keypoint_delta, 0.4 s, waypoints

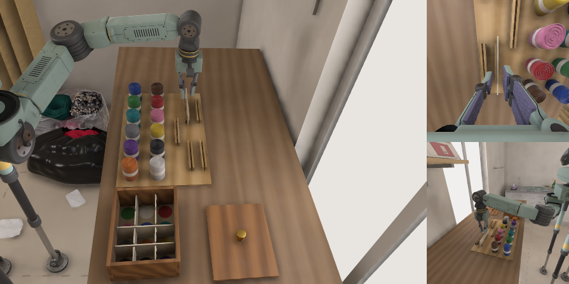R -25 780 989, 0 100 0, -99 0 -11, 20. Base. Camera 887, 6 72 69, 100 -8 0

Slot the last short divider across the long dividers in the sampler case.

R502537498498500502498500502 B500500500
